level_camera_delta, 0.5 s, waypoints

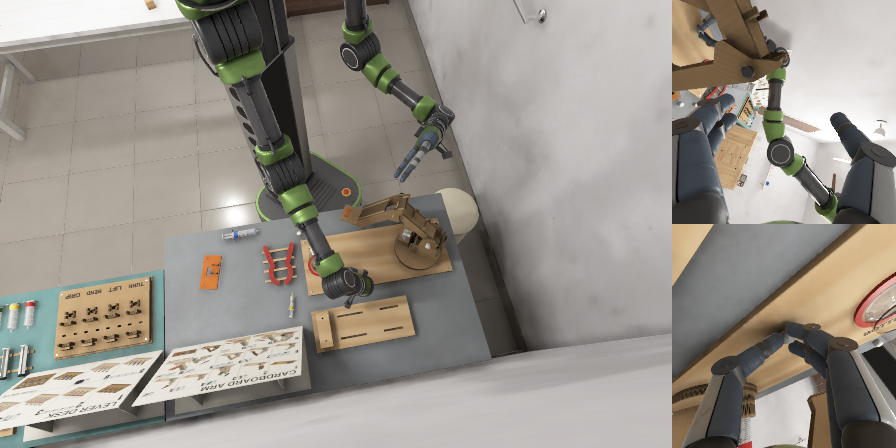R 56 1265 312, -1 89 45, -92 -19 35, 3, tips 0 -9 145, 12 10 146, -12 12 147. L 190 964 545, -58 14 -80, 13 -96 -26, 106, tips 0 62 146, 12 -61 147, -12 -61 147. Base. Camera 2096, -1 93 37, 100 1 0

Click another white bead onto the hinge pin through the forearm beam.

R498493500488495505497t500504498i500495498m500495498 L500500500500500500501t500500500i500500500m500500500 B500500500
